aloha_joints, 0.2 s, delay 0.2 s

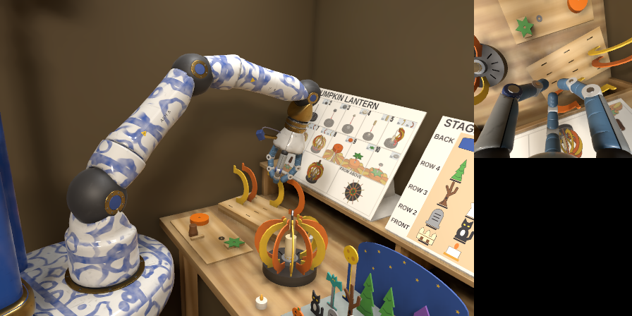R joints -5 47 -33 67 34 85 -51, 590 -68 176, -12 24 -96, 93 38 -2, 18, tips 0 -17 146, 14 9 147, -15 8 147. Torso joints 517. Base. Camera -342 -685 616, 73 60 -33, 64 -77 1
[-0.085, 0.823, -0.577, 1.172, 0.594, 1.482, -0.888, 0.12, 0.000, -0.017, 0.146, 0.014, 0.009, 0.147, -0.015, 0.008, 0.147, 0.517, 0.000, 0.000, 0.000]

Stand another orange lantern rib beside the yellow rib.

[-0.236, 0.836, -0.592, 1.176, 0.777, 1.354, -0.347, 0.12, 0.000, -0.016, 0.146, 0.014, 0.008, 0.146, -0.015, 0.008, 0.146, 0.516, 0.000, 0.000, 0.000]
